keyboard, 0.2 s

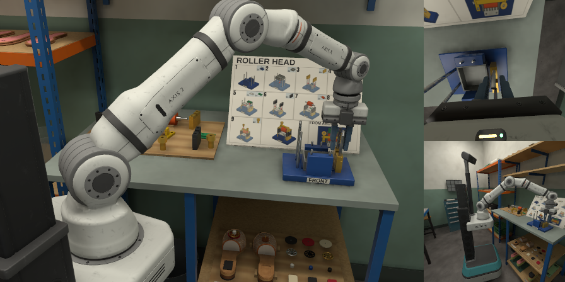R 358 461 996, 0 100 -1, 99 0 -15, 24. Base. Camera 547, 0 41 91, 100 -1 0

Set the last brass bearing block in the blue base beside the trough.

> r38
